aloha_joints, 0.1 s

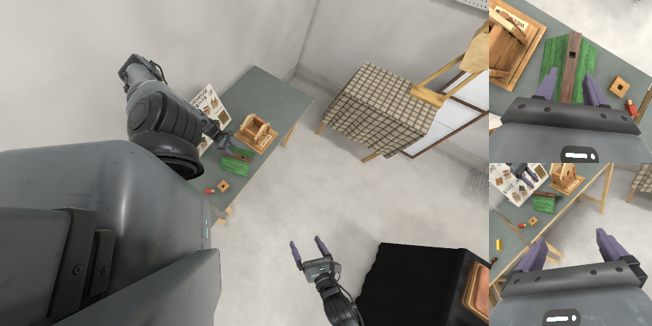R joints 37 42 -65 97 -49 9 -148, 396 -29 334, -8 81 -58, 100 6 -5, 94. L joints -62 58 -2 91 -4 12 -145, 142 496 158, 49 -24 -84, -44 -90 0, 49. Torso joints 755. Base. Camera 166 56 1042, 4 36 -93, 99 -11 0
[-1.080, 1.008, -0.034, 1.584, -0.062, 0.211, -2.534, 0.53, 0.647, 0.729, -1.134, 1.697, -0.855, 0.155, -2.577, 1.00, 0.755, 0.000, 0.000, 0.000]

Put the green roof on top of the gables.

[-1.080, 1.008, -0.034, 1.584, -0.062, 0.210, -2.533, 0.60, 0.647, 0.730, -1.134, 1.697, -0.855, 0.155, -2.577, 1.00, 0.755, 0.000, 0.000, 0.000]
